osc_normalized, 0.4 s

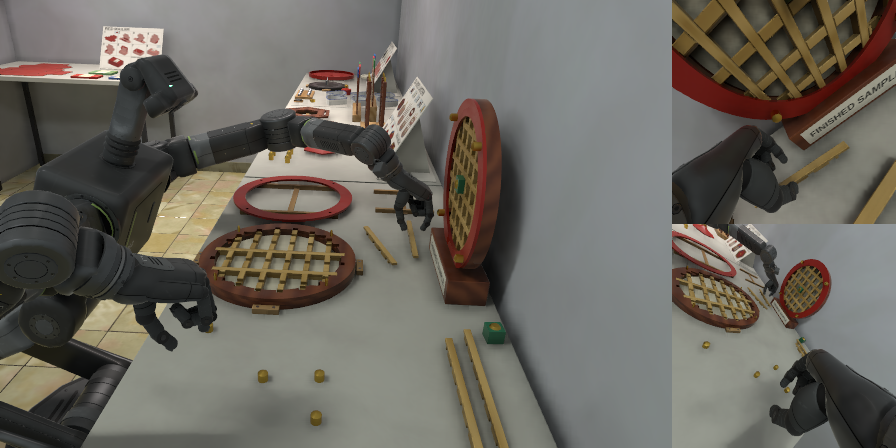R 403 -466 153, 13 11 -98, 75 63 17, 16, tips 15 25 124, 15 69 125, 7 43 74, -10 41 66, -21 39 60. L 761 122 43, 5 0 -100, -100 2 -5, 17, tips 15 -24 124, 15 -69 125, 6 -44 74, -10 -40 66, -22 -39 60. Base. Camera 593 -975 547, -1 91 -42, 100 3 4

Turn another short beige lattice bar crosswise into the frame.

[0.000, 0.000, 0.000, 0.000, 0.000, 0.000, 0.68, 0.000, 0.000, 0.000, 0.000, 0.000, 0.000, 0.000, 0.000, 0.000, 0.000, 0.000, 0.000, 0.000, 0.000, 0.000, -0.011, 0.007, -0.156, 0.000, 0.000, 0.000, 0.82, 0.000, -0.041, -0.001, 0.002, 0.042, 0.001, 0.000, 0.000, 0.000, 0.000, 0.000, 0.000, 0.000, 0.000, 0.000, 0.000, 0.000, 0.000]
